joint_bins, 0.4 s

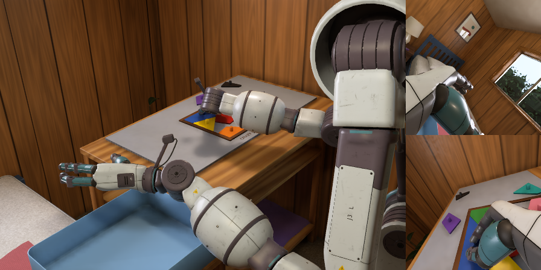R joints 29 13 -15 85 -36 -83 139, 770 -376 35, 73 -19 -66, -30 -95 -7, 1, tips 21 43 153, 24 73 154, 9 55 79. L joints -2 25 2 122 -35 -39 133, 632 385 238, 95 -26 -18, -29 -94 -16, 119, tips 21 14 152, 30 -130 154, 6 -130 154. Torso joints 554. Base. Camera -173 1083 865, 48 -73 -48, -85 -53 -4

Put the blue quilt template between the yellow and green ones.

128 128 128 130 128 127 127 23 128 119 129 127 136 128 128 127 131 128 128 128 128 128 128 128 255 128 128 128 128 128 128 128 128 128 128 128 128 128
